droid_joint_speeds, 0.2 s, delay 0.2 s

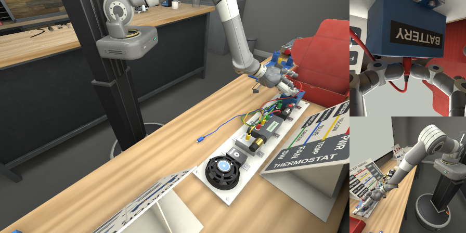R joints -25 69 -27 93 13 -50 -49, 866 51 915, 91 4 -41, -5 100 -1, 7, tips 0 -18 158, 30 94 177, 0 13 160, -30 93 177. Torso joints 859. Base. Camera 544 -733 1356, -25 70 -67, 95 29 -5

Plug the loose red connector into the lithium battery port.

[0.00, 0.00, 0.00, 0.00, 0.00, 0.00, 0.00, 0.88, 0.000, -0.020, 0.004, 0.000, 0.039, -0.017, 0.000, 0.021, 0.001, 0.000, 0.041, -0.019, 0.000, 0.000, 0.000, 0.00]
